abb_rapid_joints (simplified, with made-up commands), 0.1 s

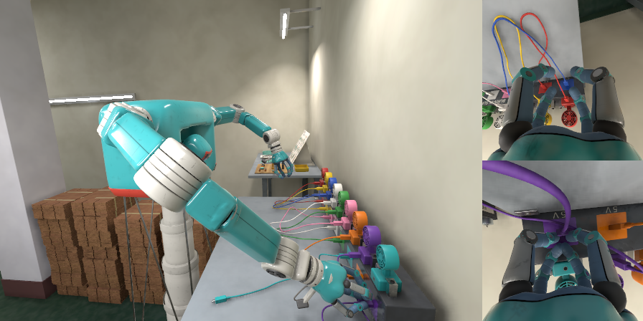R joints 63 54 -105 82 -27 -30 94, 610 -310 54, 84 20 -50, 25 68 69, 6, tips 0 -16 120, 16 0 122, 0 4 115, -5 0 115. L joints 43 92 -66 119 70 -48 -10, 409 426 135, 34 -6 -94, -51 82 -24, 35, tips 0 24 123, 24 0 123, 0 -24 123, -24 0 123. Torso joints 516. Base. Camera 466 -827 465, -22 96 -19, 97 22 -5
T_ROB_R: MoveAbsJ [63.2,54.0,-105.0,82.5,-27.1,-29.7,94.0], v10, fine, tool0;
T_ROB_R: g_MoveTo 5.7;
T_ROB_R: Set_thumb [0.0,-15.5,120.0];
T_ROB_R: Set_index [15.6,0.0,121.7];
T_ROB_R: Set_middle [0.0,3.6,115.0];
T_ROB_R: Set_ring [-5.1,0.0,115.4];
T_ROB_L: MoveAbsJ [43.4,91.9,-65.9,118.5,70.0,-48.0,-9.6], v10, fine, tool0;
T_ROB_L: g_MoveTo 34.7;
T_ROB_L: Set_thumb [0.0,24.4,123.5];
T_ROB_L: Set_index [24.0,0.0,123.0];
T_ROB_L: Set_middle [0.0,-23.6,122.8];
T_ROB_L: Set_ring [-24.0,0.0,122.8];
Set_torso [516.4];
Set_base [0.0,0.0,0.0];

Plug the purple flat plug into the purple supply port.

T_ROB_R: MoveAbsJ [63.2,53.0,-104.2,80.2,-27.7,-29.5,94.4], v100, fine, tool0;
T_ROB_R: g_MoveTo 0.0;
T_ROB_R: Set_thumb [0.0,16.3,93.3];
T_ROB_R: Set_index [-26.6,0.0,76.2];
T_ROB_R: Set_middle [0.0,-25.0,83.8];
T_ROB_R: Set_ring [24.9,0.0,84.8];
T_ROB_L: MoveAbsJ [43.5,91.6,-65.9,118.1,70.1,-48.2,-9.8], v20, fine, tool0;
T_ROB_L: g_MoveTo 35.0;
T_ROB_L: Set_thumb [0.0,24.6,123.5];
T_ROB_L: Set_index [24.4,0.0,123.1];
T_ROB_L: Set_middle [0.0,-24.0,122.9];
T_ROB_L: Set_ring [-24.4,0.0,122.9];
Set_base [-0.1,0.0,0.0];
